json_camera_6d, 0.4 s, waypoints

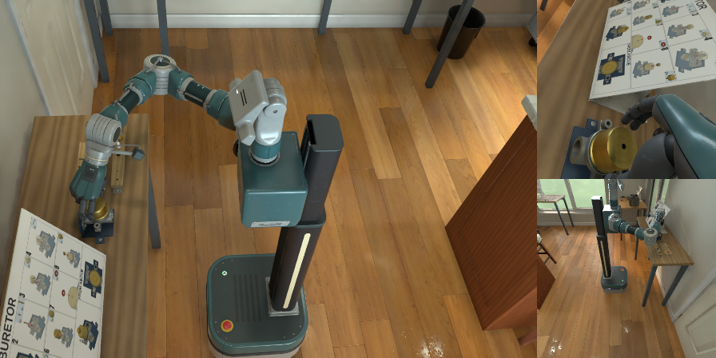R -476 69 1418, -23 56 80, -22 77 -60, 66, tips 15 6 124, 24 87 126, 6 88 126, -10 41 64, -22 40 58. Base. Camera 2193, 9 -58 -81
{"arm": {"position": [-0.476, 0.069, 1.418], "rotation": [0.948, 0.315, 0.052, -0.222, 0.765, -0.604], "gripper": 0.066, "thumb": [0.015, 0.006, 0.124], "index": [0.024, 0.087, 0.126], "middle": [0.006, 0.088, 0.126], "ring": [-0.010, 0.041, 0.064], "little": [-0.022, 0.040, 0.058]}, "base": [0.000, 0.000, 0.000]}

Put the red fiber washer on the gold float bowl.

{"arm": {"position": [-0.476, 0.029, 1.400], "rotation": [0.947, 0.316, 0.053, -0.221, 0.765, -0.605], "gripper": 0.067, "thumb": [0.015, 0.006, 0.125], "index": [0.024, 0.088, 0.126], "middle": [0.006, 0.088, 0.126], "ring": [-0.010, 0.040, 0.066], "little": [-0.022, 0.040, 0.059]}, "base": [0.000, 0.000, 0.000]}
